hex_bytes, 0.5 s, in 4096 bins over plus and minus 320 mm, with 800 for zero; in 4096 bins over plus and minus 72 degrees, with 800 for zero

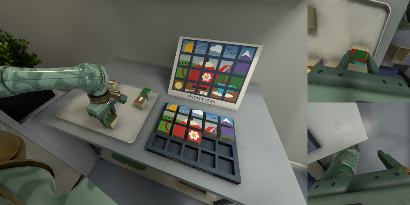R 366 371 -30, 0 100 0, 87 0 -50, 110. L -187 408 307, 0 100 -1, -40 -1 -92, 45. Base. Head 30 45. Camera 450, 0 71 71, 100 0 0

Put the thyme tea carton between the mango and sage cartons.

8008008008008008000008997EB69280B7FE766A1C800800800800800
